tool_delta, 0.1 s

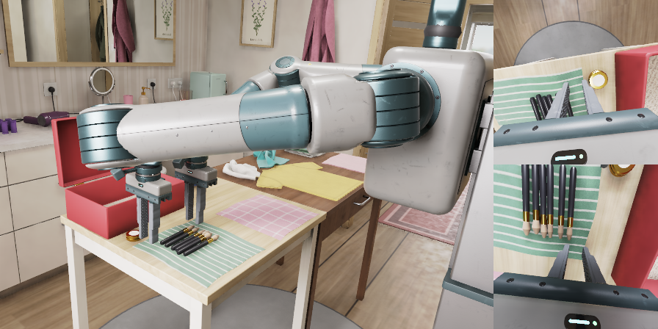R -125 512 1071, 0 100 0, -80 0 59, 31. L -231 509 934, 0 100 0, -80 0 60, 30. Base. Camera 534, 2 30 95, 100 -7 0

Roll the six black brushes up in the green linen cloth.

R500500502500500500500 L500500502500500500500 B500500500
